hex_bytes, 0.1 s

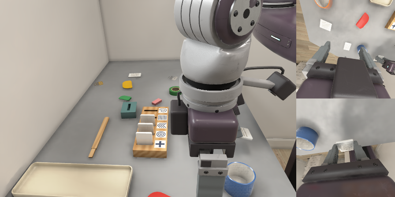R 228 400 501, 37 93 -6, 12 2 99, 49. L 65 255 223, 0 100 0, 10 0 100, 94. Base. Camera 484, -3 49 87, 100 6 0

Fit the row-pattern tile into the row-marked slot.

8338497138977C972895F800800800800800800000800800800
